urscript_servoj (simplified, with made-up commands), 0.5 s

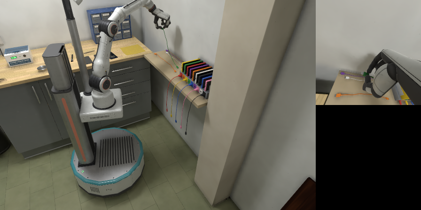R joints -47 19 63 -47 77 33, 588 462 1155, 6 16 -99, 100 -2 6, 2, tips 24 50 155, 26 80 157, 9 64 89, -14 61 80, -31 60 72. Torso joints 392. Base. Camera 241 -1273 1728, 13 78 -61, 98 -18 -1
servoj([-0.8149, 0.3275, 1.0969, -0.8283, 1.3513, 0.5706])
rq_move(252)
set_thumb([0.024, 0.050, 0.155])
set_index([0.026, 0.080, 0.157])
set_middle([0.009, 0.064, 0.089])
set_ring([-0.014, 0.061, 0.080])
set_little([-0.031, 0.060, 0.072])
set_torso([0.392])
set_base([0.000, 0.000, 0.0000])

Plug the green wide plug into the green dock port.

servoj([-0.8078, 0.3359, 0.7840, -1.1648, 1.8890, 0.4377])
rq_move(255)
set_thumb([0.025, 0.060, 0.150])
set_index([0.028, 0.071, 0.153])
set_middle([0.009, 0.064, 0.090])
set_little([-0.031, 0.060, 0.073])
